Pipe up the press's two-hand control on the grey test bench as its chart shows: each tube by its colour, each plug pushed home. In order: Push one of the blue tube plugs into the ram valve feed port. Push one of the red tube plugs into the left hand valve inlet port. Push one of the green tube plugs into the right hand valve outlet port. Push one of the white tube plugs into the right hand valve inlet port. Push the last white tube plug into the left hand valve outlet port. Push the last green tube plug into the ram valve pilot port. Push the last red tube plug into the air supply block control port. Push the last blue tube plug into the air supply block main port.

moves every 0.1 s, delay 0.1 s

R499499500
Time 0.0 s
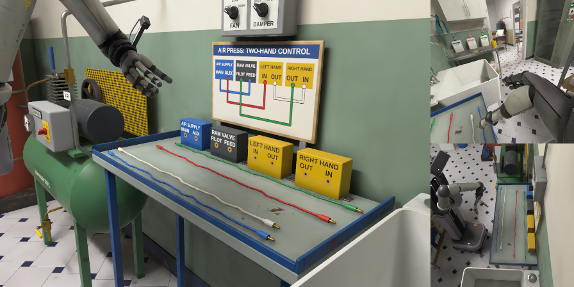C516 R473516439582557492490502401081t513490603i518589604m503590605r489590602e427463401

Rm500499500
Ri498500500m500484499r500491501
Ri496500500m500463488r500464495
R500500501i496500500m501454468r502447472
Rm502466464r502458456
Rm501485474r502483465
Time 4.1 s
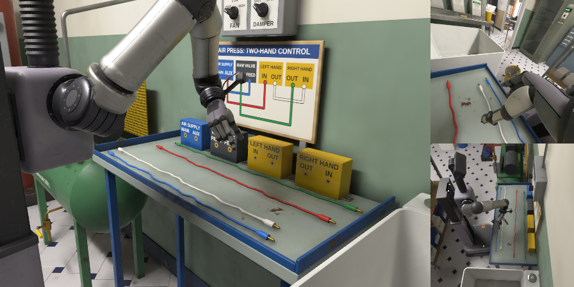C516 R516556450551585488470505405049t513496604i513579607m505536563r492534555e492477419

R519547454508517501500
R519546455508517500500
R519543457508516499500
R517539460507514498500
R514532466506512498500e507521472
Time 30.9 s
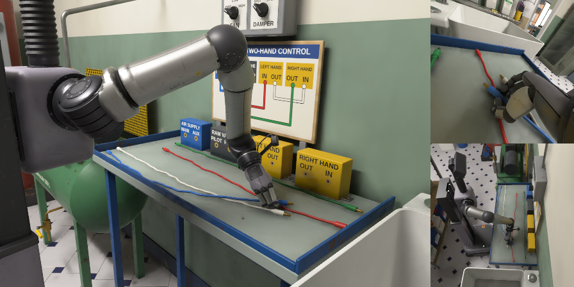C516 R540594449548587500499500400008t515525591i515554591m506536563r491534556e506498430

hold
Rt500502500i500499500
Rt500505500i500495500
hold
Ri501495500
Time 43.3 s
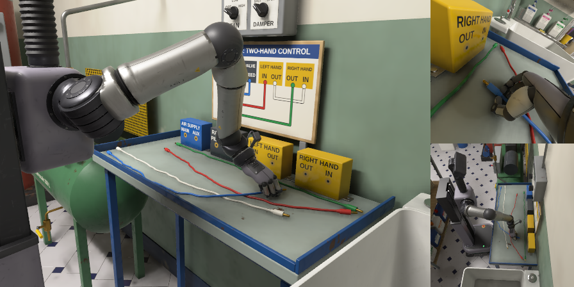C516 R540594468534591522553500415002t515528591i515549592m505537562r492534555e504496435

Rt500502500i501495500
Rt500499499i500499499
Rt500504498i501495497m500500499r500500499
Rt500508496i501491495m500500497r500500497
Ri501492496
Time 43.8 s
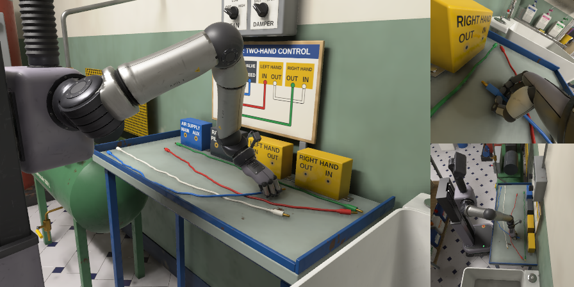C516 R540595468534591522553500415000t515529590i516545591m505537561r492534554e504496435

Rt500504499i501496498m500500497r500500498
Ri501496498m500500497r500500498
Rr500500498
Rt500505498m500500497r500500498
hold
Rm500500498r500501498
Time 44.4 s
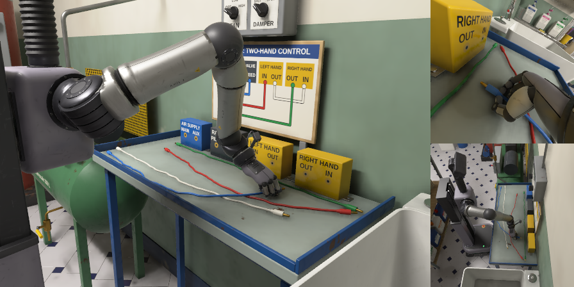C516 R540595468534591522553500415000t515529590i516545592m506537555r492534549e504496435

hold
R499498501
R499492501
R497485503m500501499r500501499
R492478509
R485475517500499500500
R478475527500498500500
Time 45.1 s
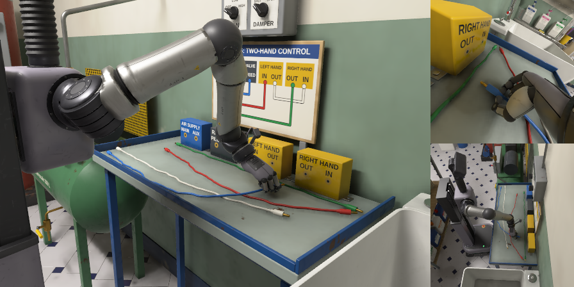C516 R539590470534591522553500415000t515529590i516545592m506538553r492536548e502493434

R471477535500497500500
R467481541500496500500
R464486545500496501500
R463491546500496502500
R462494547500497502500
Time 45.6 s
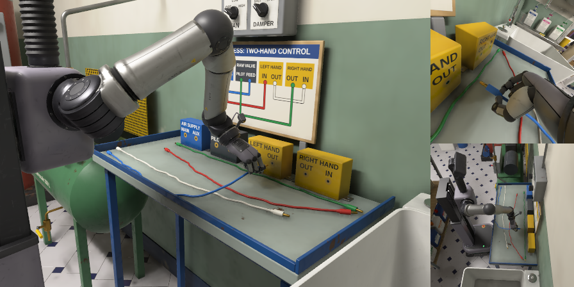C516 R528583484533592523557500418000t515529590i516545592m506538553r492536548e497490444

R462497548500496502500
R461498549500496502500
R461499549500496503500
R462500548499496503500
R464501547499496503500
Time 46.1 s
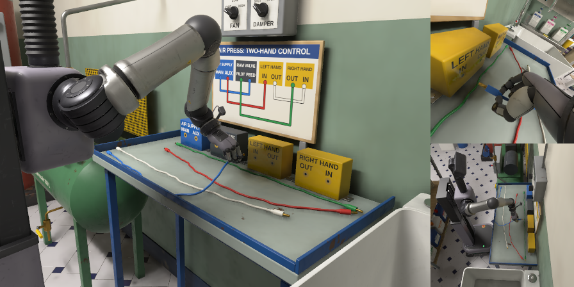C516 R512582505528593524561502421000t515529590i516545592m506538553r492536548e491493458

R466503546499496503500
R472505542498496504500
R479507538498497504500
R490507530498498504500
R498506522
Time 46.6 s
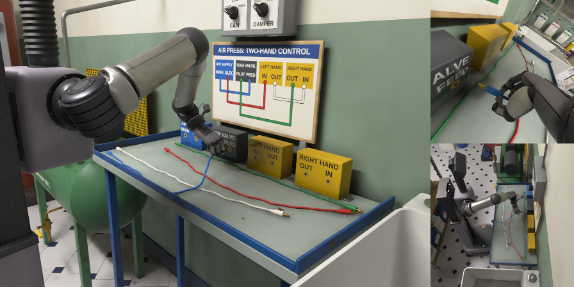C516 R502584520523594523564503424000t514529590i516545592m506538553r492536548e484500469

R502503513
hold
hold
hold
hold
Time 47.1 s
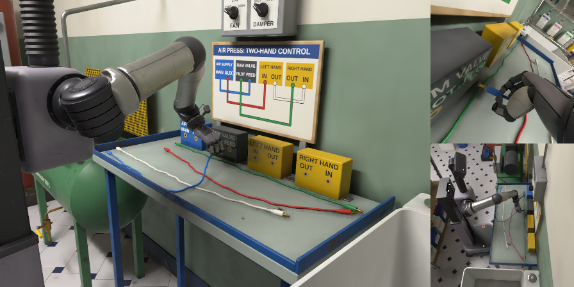C516 R502585525522595522565503424000t514529590i516545592m506538553r492536548e484502471

R502500500500501500500
R505500501500503500500
R506500501500504500500
R506500501500504500500
R505500502
R505500502
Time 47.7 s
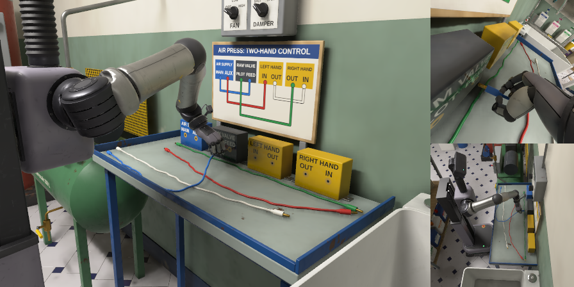C516 R504585525522595522562503421000t514529590i516545592m506538553r492536548e484504472

R505499503
R505499504
R504499506
R502499506
R500500505
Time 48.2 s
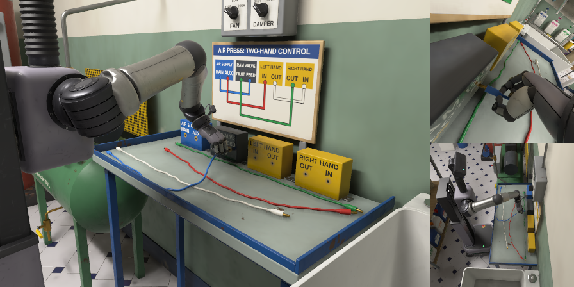C516 R507585527522595521561503421000t514529590i516545592m506538553r492536548e484505473

Ri501494497
Rt501506498
Rt501507497i501493496
R501499501t502508497i501492495m500500499r500500499
Rt502508496i502491494
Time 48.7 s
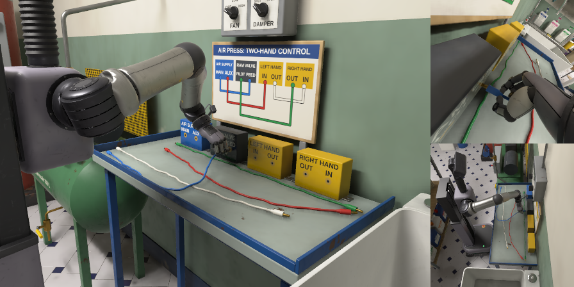C516 R506585528522595521561503421000t514530590i516545592m506538553r492536547e483506473

Rt502511495i502489493
R502499504t503512494i503488492
R505499508
R507499510t502512494
R510499510
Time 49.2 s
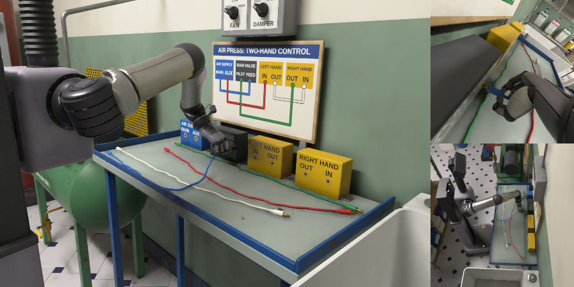C516 R507585529522595521561503421000t514530589i516545591m506538553r492536547e483507474

R512499509i503487492
R513499510
R511498510
R510497510
hold
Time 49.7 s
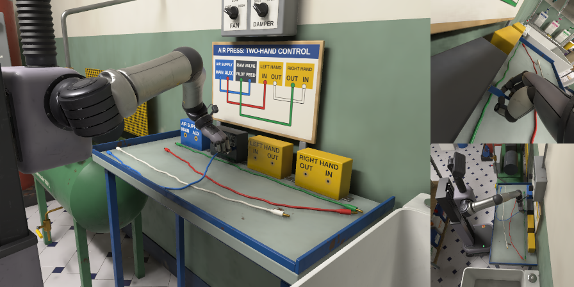C516 R508585530522595521561503421000t511531589i516545592m506538553r492536547e482509475

hold
hold
hold
R502499502
R498499498
R496499497
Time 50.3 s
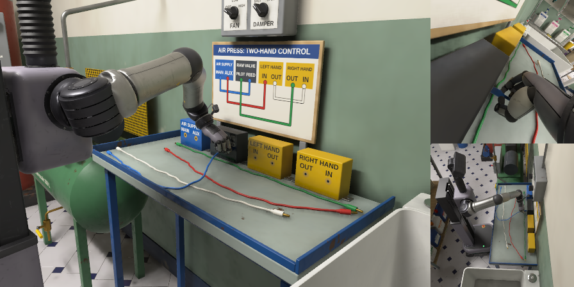C516 R509585531523595521561503421000t511531589i516545592m506538552r492536547e482508475

R495499496500500500500
hold
Rt504509496i503489493
Rt504511495i503488492
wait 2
Rt503510496i502490493m500500501r500500501
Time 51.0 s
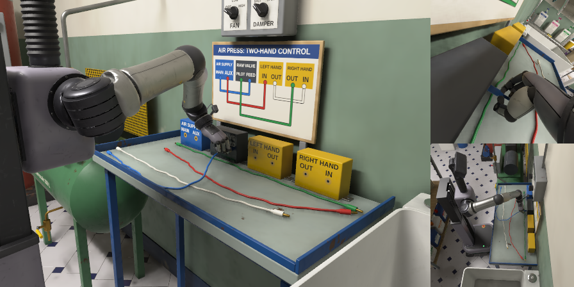C516 R508586530523595521561503421000t512531589i516544592m506538552r492536547e483507474

Rt503503499i501498497m500500503r500499504
Rt502495501i499508499m500499508r500499504
Rt502493501i499511499m500500507r500498506
Rt500492501i498510500m500500505r500499506
Rt500496501i499505501m500500503
Rr500500502
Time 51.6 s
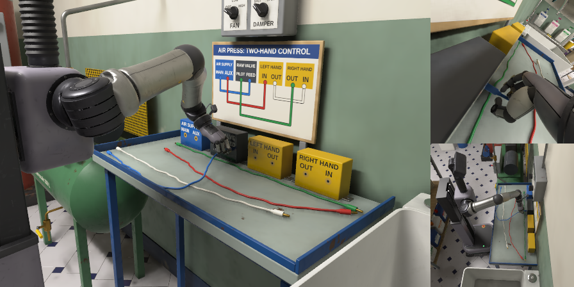C516 R507585530523595521561503421010t514524590i515556591m506537561r492534555e483507474

hold
R498495498i500499500
R495487496501500499500
R490478492502499496500
R483471486505499493500
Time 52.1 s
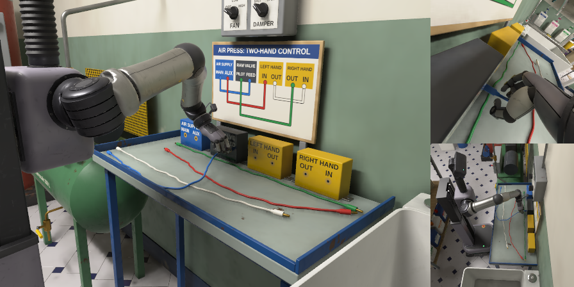C516 R506581528524594523562503421010t514523591i514555592m506537562r492534556e483504473

R479471483507498490500
R479475482508498489500
R484482486506498490500
R490490491
hold
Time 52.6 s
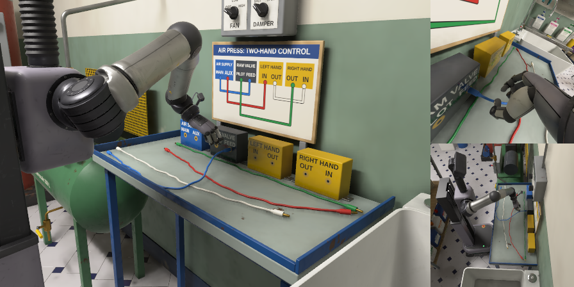C516 R500574523534589531564502423010t514523591i514555592m506537562r492534556e481493468

hold
hold
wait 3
R506500492500502500500t500502499i500498499
R513500483500504500500t501505498i501495498m500500499r500500498
R523500472500506500500t500502499i500498499m499500500r500500499
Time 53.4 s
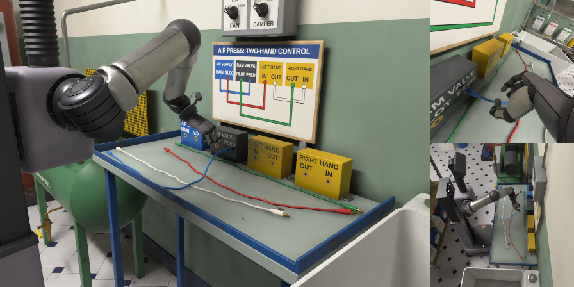C516 R501573522535588531563502422009t514524590i515554591m506537562r492534556e482492467

R531500464501508499500t500499501i500501501r500500501
R537500457501510499500t500498501m500500501r500500501
R541500452500511499500
R543500449500511499500
R544500448500511499500
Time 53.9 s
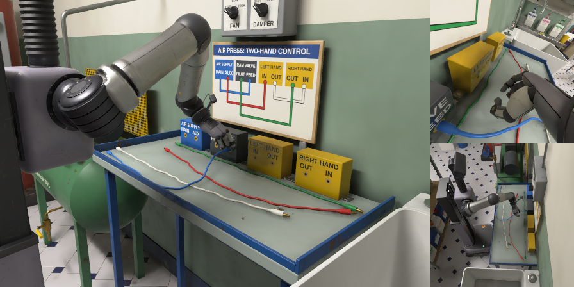C516 R515574507540588527554502416008t515524590i515554592m505537562r492534556e490489456

R545500447500511499500
R545499447500512499500
R545499447500512499500
R544499448500512499500
R544500448500511498500
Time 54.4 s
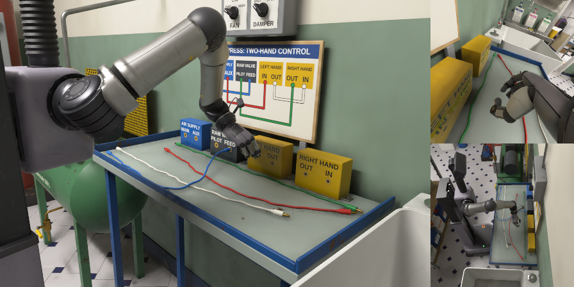C516 R533574486544587521540502408008t515524590i515554592m505537562r492534556e497488441

R544500448499511498500
R544499448499511498500
R544499448499512499500
R544500448500512499500
R544502448500512499500
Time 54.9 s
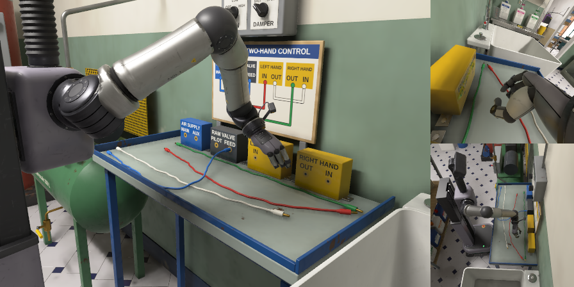C516 R553574463548587513524501403008t515524590i515554592m505537562r492534556e502490428

R544508449500512499500
R542514450499512498500
R538523456499511498500
R532528462499510498500
R524529471500509499500
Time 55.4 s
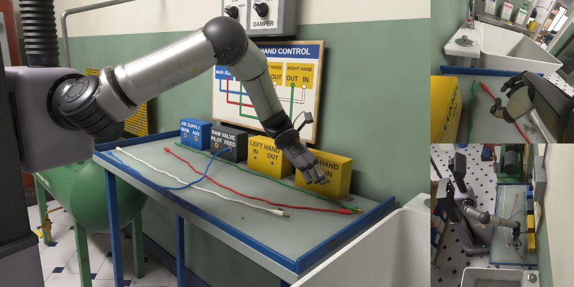C516 R570580444551586504508500400008t515524590i515554592m505537562r492534556e506498423

R517525478500507499500
R510517487
hold
hold
hold
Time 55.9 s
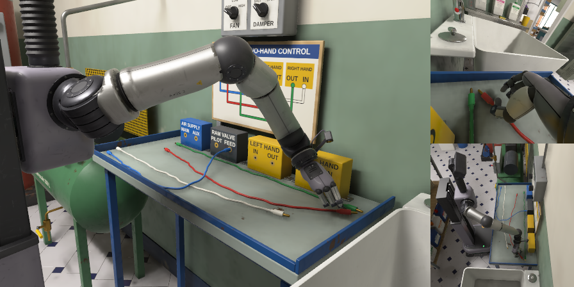C516 R575587439552586501502500400008t515524590i515554592m505537562r492534556e508503423

hold
R502503503500502500500
R504507506500504500500
R504512507
R503516506500503500500
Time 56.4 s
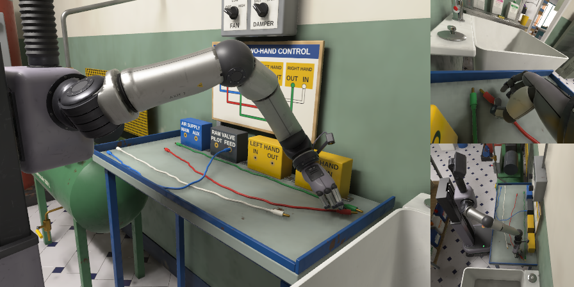C516 R576590440552586499499500400008t515524590i515554592m505537562r492534556e509506426

R501516504
R500514502
R499509501
hold
hold
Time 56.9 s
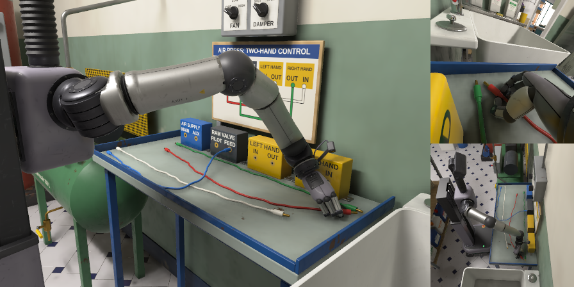C516 R576594441552586499498500400008t515524590i515554592m505537562r492534556e510510429

Rt500504500i500496500
Rt500505500i500495500
Ri500495500
Ri501495500
Ri501495500
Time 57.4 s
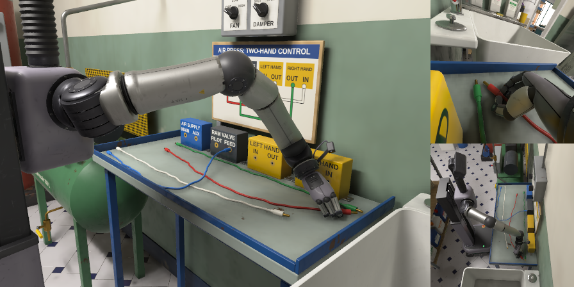C516 R576594441552586499498500400001t515529590i516548592m505537562r492534556e510510429

Rt499497500i500499500
Rt500502498i501496498m500500499r500500499
Rt500507497i501493496m500500497r500500497
Rt501510496i502491495
Ri501492496m500500497r500500498
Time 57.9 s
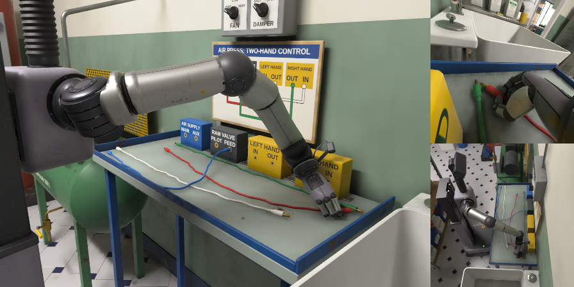C516 R576595441552586499498500400000t515530589i517546591m505537560r492534553e510510429

Rt500505498i500495497m500500497r500500498
Rt500503499i499496498r500500498
Ri500496498m500500497r500500498
Rr500500498
Rt500504499m500500498r500500498
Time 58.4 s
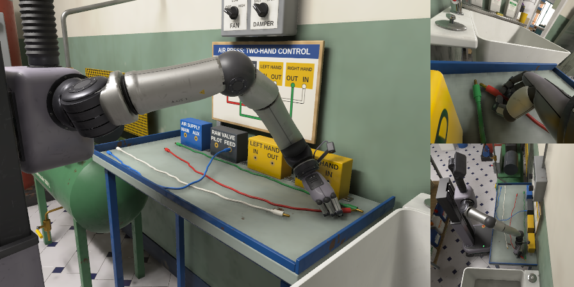C516 R576595441552586499498500400000t515529590i516546591m505537556r492534550e510510429

R499498500t501506498i501495497m500500498r500501498
R498492501t501505499i501495498
R495484502t501504499i501496498m500501498r500501499
R487477506500497499500m500501499r500501499
R477474511500495499500
R465475518500493500500
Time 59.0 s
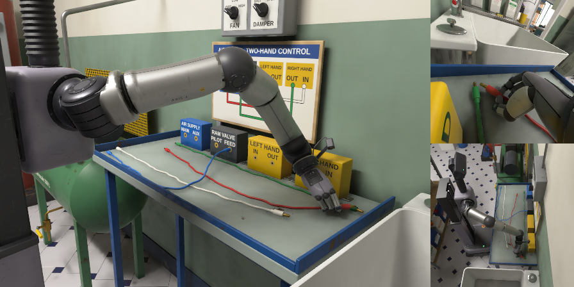C516 R574590442552585500499500400000t515530590i516546592m505538553r492535548e508505427

R457477524500491500500t501505498i501494497
R452482531500489501500t501506497i501493496
R451486536499489502500t501507497i501492496r500501499
R452491541499489503500t501508496i501492495
R454494544499489503500t501509496i502491495
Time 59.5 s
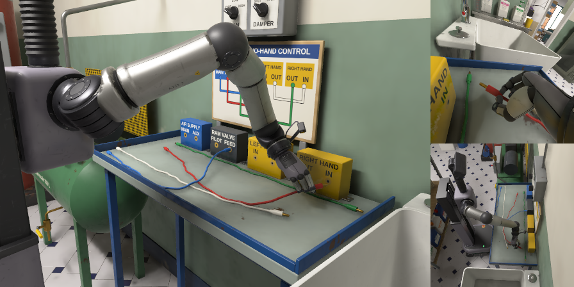C516 R558583453551586506512500401000t514530590i516545592m506538553r492536547e504495428

R456496546499489503500t501510495
R456498547499489504500
R457499547499489504500t501509496
R457500548499489504500t501506498i501494497m500500499
R457500548499489504500t501504499i501496498
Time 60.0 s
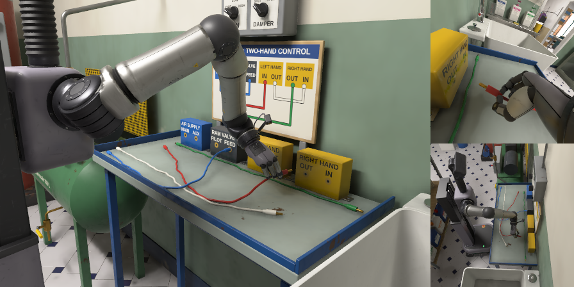C516 R539582473545588513528500404000t514530590i516545592m506538553r492537547e501492439

R457499548499489504500
R458500547498489505500t501505498i501495497m500500501
R460502546498490506500r500499501
R466504542497491508500
R474506538496492509500
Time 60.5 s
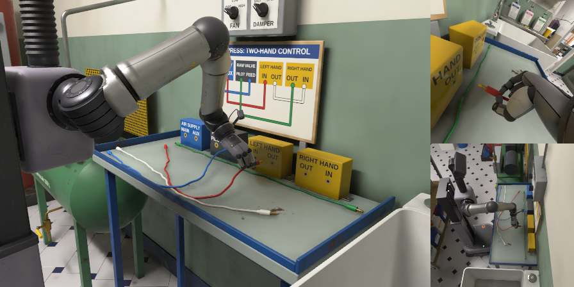C516 R524582490538591516541500409000t514530590i516546592m506538553r492536547e496494451

R486506531497494508500
R496506524498496506500
R501503514
R501501507
hold
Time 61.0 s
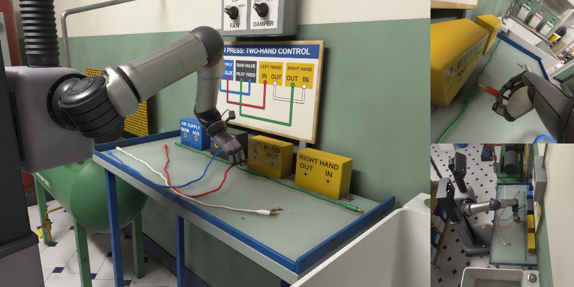C516 R520585500528595515547500412000t514530590i516546592m506538553r492536548e494498457

R499499501500500500500
hold
hold
hold
R503499503
R506499507
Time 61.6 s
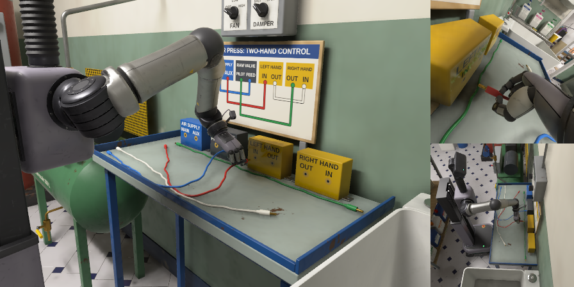C516 R520585501528595515547500412000t514530590i516546592m506538553r492536548e494498457

R508498509
R508498510
R507498508
R506499507
R505499505
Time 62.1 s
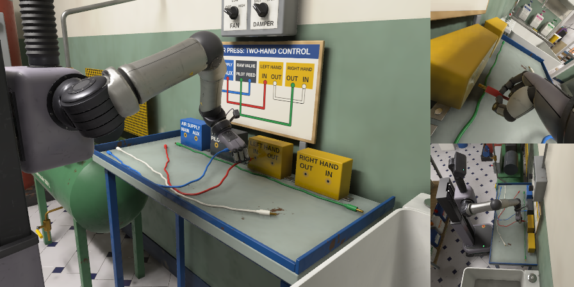C516 R523585504528595515547500412000t514530590i516546592m506538553r492536548e494500459

R505499505
R505499504
R505499504
hold
hold
